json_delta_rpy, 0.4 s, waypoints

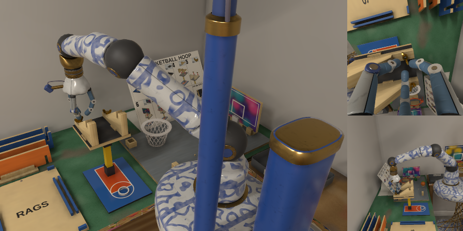R 560 245 1045, 0 -1 -100, 77 -64 1, 21, tips 0 -19 147, 14 10 146, -17 9 147. Base. Camera -461 493 1657, 72 -45 -53, -52 -85 1

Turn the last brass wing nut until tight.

{"arm": {"position": {"x": 8.4, "y": 2.3, "z": -0.4}, "rotation": {"roll": 0.4, "pitch": 0.8, "yaw": 54.8}, "thumb": {"thumb_x": 0.0, "thumb_y": -0.1, "thumb_z": 0.0}, "index": {"index_x": 1.3, "index_y": 0.1, "index_z": 0.1}, "middle": {"middle_x": 0.1, "middle_y": -0.1, "middle_z": 0.0}}, "base": {"forward": 0.2, "left": 0.1, "turn_left": 0.0}}
